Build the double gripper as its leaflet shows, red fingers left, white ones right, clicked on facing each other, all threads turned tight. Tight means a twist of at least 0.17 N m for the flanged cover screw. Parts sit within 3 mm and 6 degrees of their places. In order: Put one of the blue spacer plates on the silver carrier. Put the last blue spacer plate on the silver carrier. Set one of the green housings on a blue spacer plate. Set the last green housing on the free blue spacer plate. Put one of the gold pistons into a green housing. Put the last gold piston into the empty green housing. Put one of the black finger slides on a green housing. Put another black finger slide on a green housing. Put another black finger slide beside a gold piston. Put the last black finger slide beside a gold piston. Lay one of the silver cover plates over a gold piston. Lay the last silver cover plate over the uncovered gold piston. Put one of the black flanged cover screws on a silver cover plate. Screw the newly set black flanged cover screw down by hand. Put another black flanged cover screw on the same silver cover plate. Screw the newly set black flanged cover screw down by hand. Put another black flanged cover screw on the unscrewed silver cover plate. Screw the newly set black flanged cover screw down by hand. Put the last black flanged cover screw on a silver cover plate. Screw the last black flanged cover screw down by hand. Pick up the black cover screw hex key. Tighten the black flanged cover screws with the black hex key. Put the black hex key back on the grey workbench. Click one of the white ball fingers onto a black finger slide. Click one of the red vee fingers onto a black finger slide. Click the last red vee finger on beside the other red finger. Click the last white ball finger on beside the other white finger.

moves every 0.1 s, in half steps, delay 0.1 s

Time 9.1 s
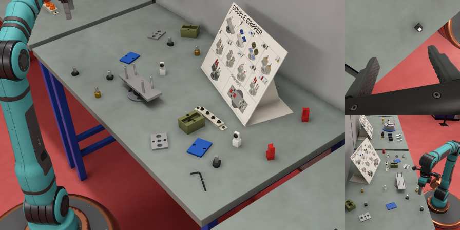C539 R380719694500600500501500400076

R609544364500558498500
R609544364500558498500
R610544366500558498500
R609544367499558498500
R610544367499558498500
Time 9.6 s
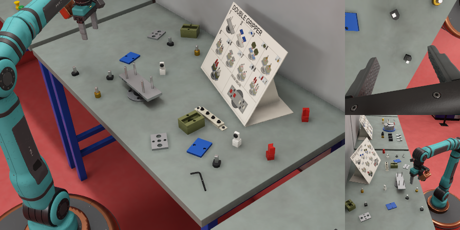C539 R402729668500600500461500408076

R609542366499558498500
R609544365499558498500
R609542366499558498500
R610544366499556498500
R610544366499556499500
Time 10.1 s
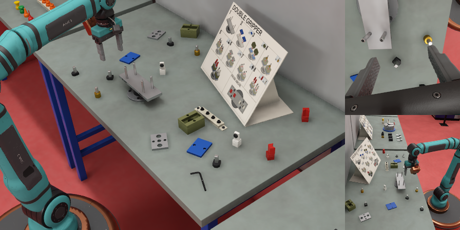C539 R424738641500600500428500431076

R612544367498558499500
R611544366498558499500
R611544366498558499500
R610544366499558497500
R611544366499558497500
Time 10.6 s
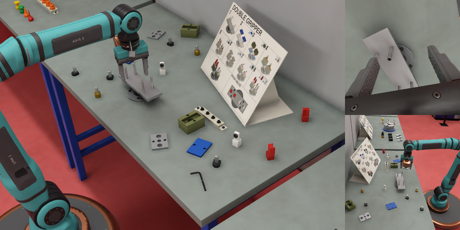C539 R446748615499600501406499465076

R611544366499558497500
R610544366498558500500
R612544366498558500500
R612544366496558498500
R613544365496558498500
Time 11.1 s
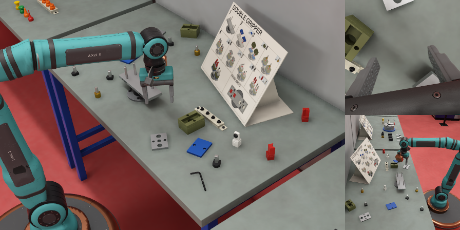C539 R468757588499600501400499505076

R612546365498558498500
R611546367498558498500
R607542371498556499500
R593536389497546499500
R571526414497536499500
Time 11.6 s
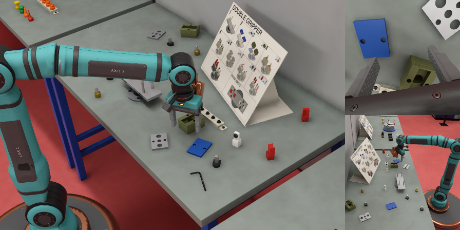C539 R490767562500600501410499544076

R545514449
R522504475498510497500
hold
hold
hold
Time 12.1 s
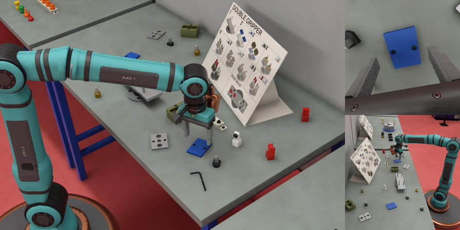C539 R497770553500600500416500555076

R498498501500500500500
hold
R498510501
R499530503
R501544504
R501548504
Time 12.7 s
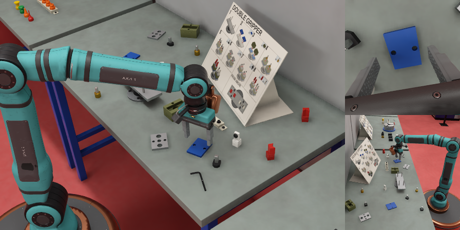C539 R498771553500600500416500555076

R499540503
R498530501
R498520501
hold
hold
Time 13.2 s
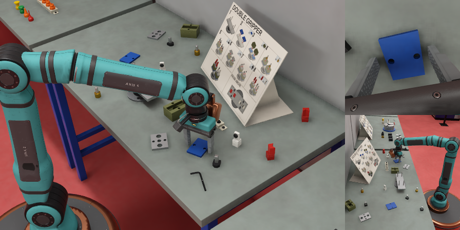C539 R498780554500600500416500555076

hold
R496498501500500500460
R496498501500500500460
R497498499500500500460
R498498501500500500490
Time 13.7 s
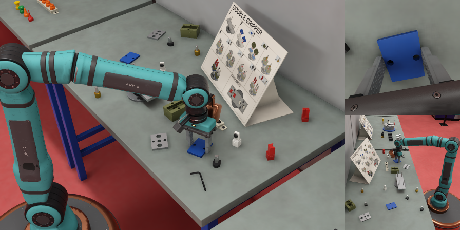C539 R498780554500600500416500555055

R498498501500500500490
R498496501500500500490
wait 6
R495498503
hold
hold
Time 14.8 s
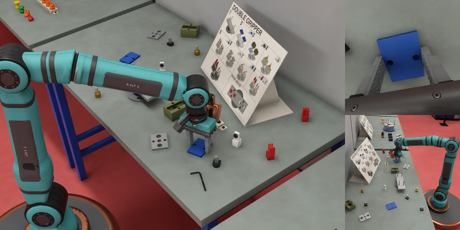C539 R498780554500600500416500555056

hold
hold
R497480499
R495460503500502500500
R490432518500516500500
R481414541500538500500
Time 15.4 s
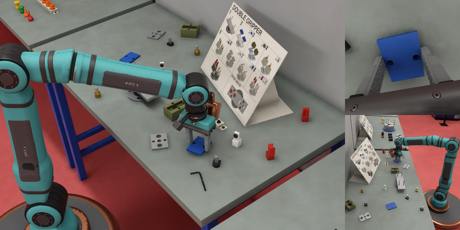C539 R498777554500600500417500555056

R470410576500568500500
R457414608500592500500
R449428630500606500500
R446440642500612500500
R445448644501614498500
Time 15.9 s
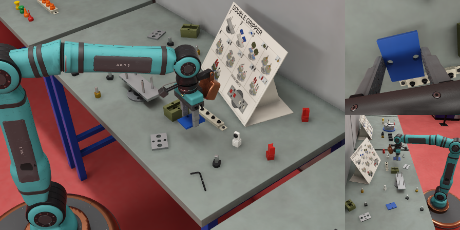C539 R491761572500600500456500590056

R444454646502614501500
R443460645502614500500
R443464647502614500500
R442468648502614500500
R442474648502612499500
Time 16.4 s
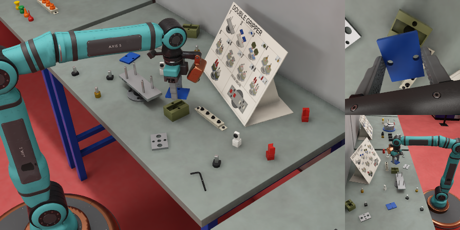C539 R480753601500600499533500594056

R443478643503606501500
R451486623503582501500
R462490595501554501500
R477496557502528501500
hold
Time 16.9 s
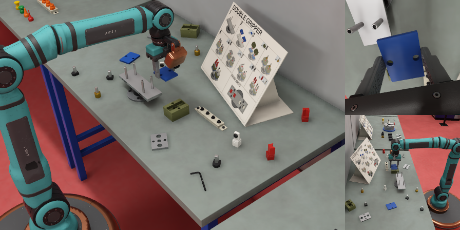C539 R471750626500600500581500559056

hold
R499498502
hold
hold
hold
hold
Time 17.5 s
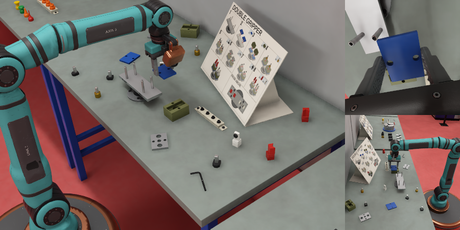C539 R470750628500600500583500556056

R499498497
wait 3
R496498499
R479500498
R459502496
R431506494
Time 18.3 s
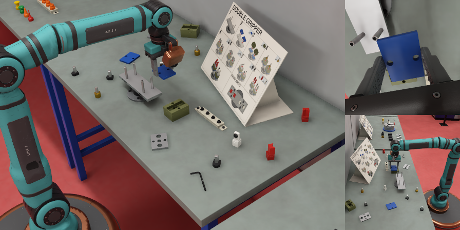C539 R469750628500600500583500556056

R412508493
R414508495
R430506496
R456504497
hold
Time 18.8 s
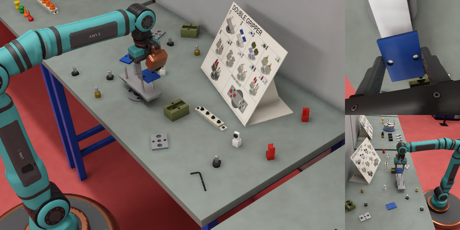C539 R454752627500600500583500556056

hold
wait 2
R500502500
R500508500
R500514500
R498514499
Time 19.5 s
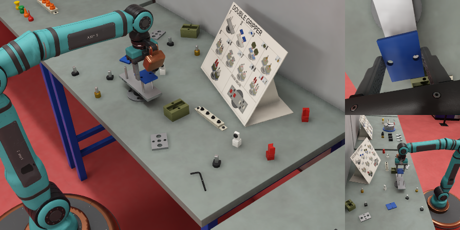C539 R453753627500600500583500556056

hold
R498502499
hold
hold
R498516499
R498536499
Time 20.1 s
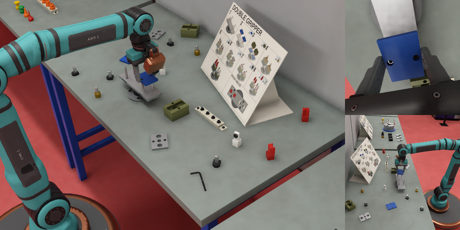C539 R453755627500600500583500556056

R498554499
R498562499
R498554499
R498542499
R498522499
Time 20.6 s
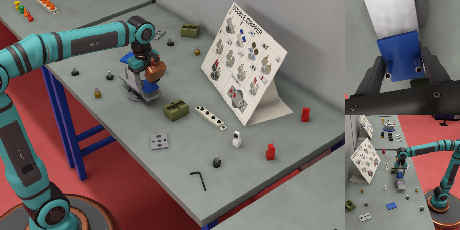C539 R453765627500600500583500556056

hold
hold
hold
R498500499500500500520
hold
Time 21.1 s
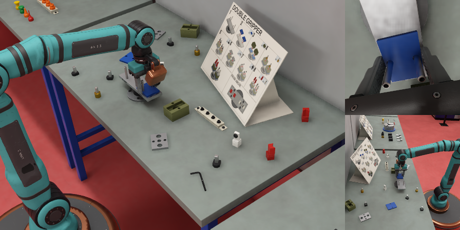C539 R453768627500600500583500556056

hold
hold
R498494499
R498480499
R498464499
R498448499
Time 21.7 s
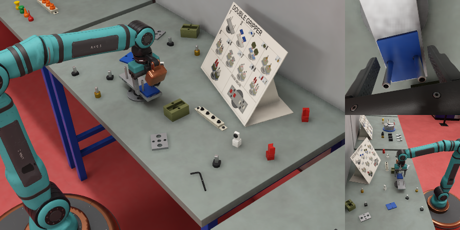C539 R453768627500600500583500556076

R498438499
R498432499
R498432503500498500500
R491440528500488500500
R482454558500472500500
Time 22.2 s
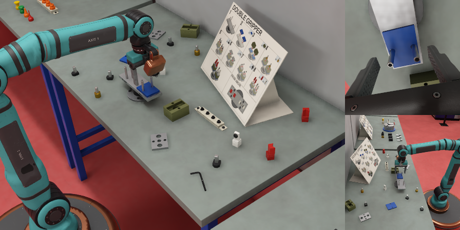C539 R453756627500600500582500557076

R470470599500446500500
R460484625500422500500
R453494643500404500500
R452502650500398500500
R452508651501394502500
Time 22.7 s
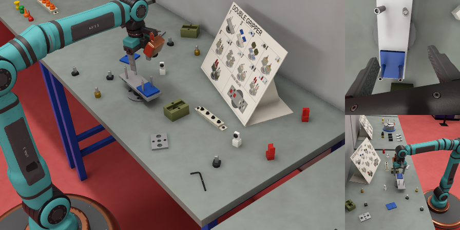C539 R447750646500600499556500583076

R452516650501394502500
R453524649503394501500
R452532647502396502500
R453538646502396500500
R454546643502396500500
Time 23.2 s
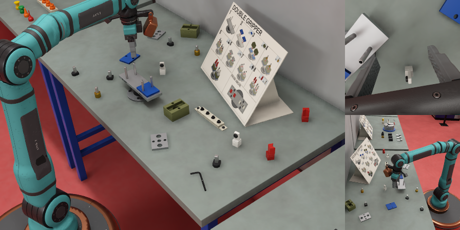C539 R438753676500600499486501599076

R456558637502396501500
R461568625502402501500
R471570593502424501500
R482562561502452501500
R490540528
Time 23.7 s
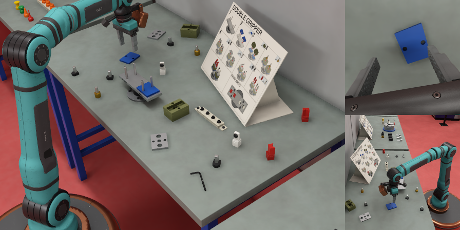C539 R430765703501600499427501568076

R498520510
hold
hold
hold
hold
hold
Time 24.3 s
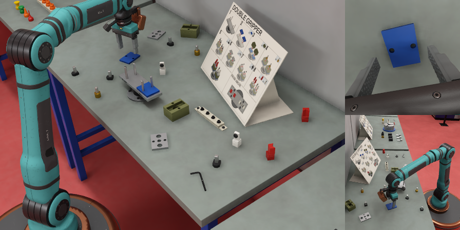C539 R429771707500600500420500561076

R499498496
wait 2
R500518497
R500536497
R500548497
R502544499
R500532497
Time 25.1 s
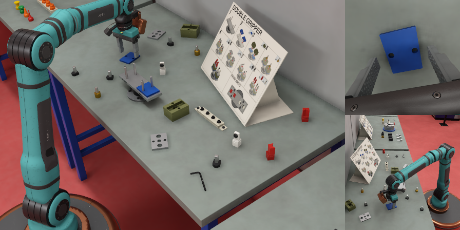C539 R429776706500600500420500561076

R500524497
hold
hold
hold
R499498498500498500460
